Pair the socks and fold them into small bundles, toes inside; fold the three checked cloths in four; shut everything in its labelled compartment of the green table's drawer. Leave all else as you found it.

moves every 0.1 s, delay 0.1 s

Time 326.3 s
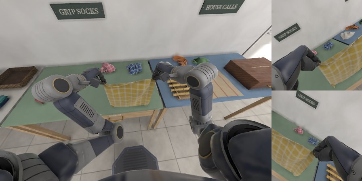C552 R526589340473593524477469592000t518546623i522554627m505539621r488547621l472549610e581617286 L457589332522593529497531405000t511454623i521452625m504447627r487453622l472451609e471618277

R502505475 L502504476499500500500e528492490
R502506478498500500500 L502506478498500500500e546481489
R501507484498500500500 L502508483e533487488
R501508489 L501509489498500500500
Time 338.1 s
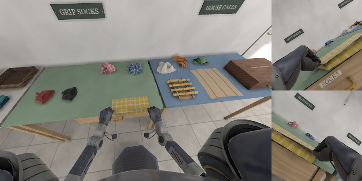C552 R526666331481570569488429569000t518547623i521556627m505540619r487552622l471554610e575621216 L454666328515570570493572431000t511454623i522451625m503445626r487449622l472447610e427623204

R500498498496500500500t496475502i500515498m499524504r501511499l501512499 L500498498495500501500t505525502i499480500m501487499r501488500l501488500
R500498498495500499500i500511498m500513500r501509499l501506499 L500498498495500500500t501516501r501492500l501492499
R500498499495500499500t499493500i500504499m500506500l501504499 L500498499496500500500t500505500i499496500m500497500
R500498499496500499500m500502500 L500498499496500501500
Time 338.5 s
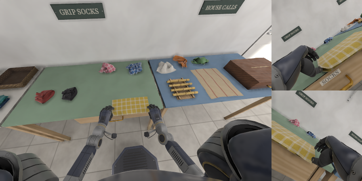C552 R526666330482575564487434574032t514523625i521570625m504569625r488568621l472570609e572620213 L454666327514574565492567426033t515478625i521430625m504430625r488431622l472429609e427623203

R500498499496500499500t501501500 L500498498496500501500i500501500
R501498498495500500500 L500498498496500500500t500499500
R501498498496500500500 L499498498495500500500
R500499498496500499500 L500498499496500501500
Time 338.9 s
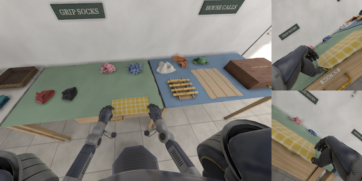C552 R526665329482579559487439578032t515523624i521570626m504570625r488570621l472572609e567620210 L453665327514579560492561422032t515477625i521430625m504430625r488429622l472427609e428623202

hold
R500499500 L500499500499500500500
hold
hold
